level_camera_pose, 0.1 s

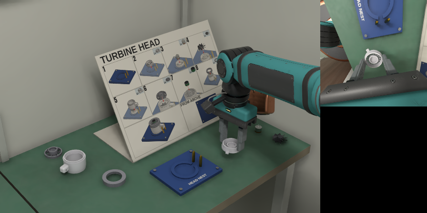R 187 726 1060, 1 100 0, -68 1 73, 47. Camera 787, 0 50 86, 100 1 0
R547682515501600500432501573047

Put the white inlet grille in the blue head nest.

R543678513500600500410500544038
